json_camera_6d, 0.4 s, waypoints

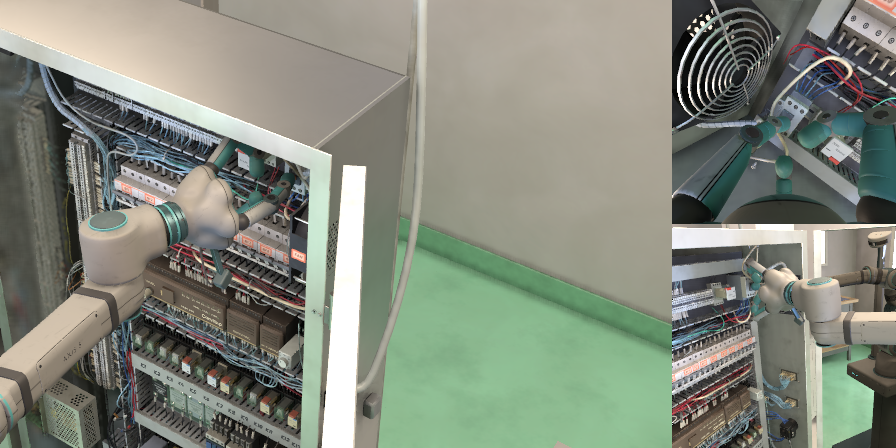R -77 -64 1636, 80 -33 51, -60 -49 63, 19, tips 0 0 179, 25 15 132, -24 14 132. Camera 2428, 4 -81 -59
{"arm": {"position": [-0.077, -0.064, 1.636], "rotation": [-0.044, 0.807, 0.588, -0.603, -0.491, 0.629], "gripper": 0.019, "thumb": [0.000, 0.000, 0.179], "index": [0.025, 0.015, 0.132], "middle": [-0.024, 0.014, 0.132]}}

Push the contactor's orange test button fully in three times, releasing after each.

{"arm": {"position": [-0.076, -0.065, 1.637], "rotation": [-0.044, 0.807, 0.590, -0.604, -0.491, 0.627], "gripper": 0.019, "thumb": [0.000, 0.000, 0.179], "index": [0.025, 0.015, 0.132], "middle": [-0.024, 0.014, 0.133]}}
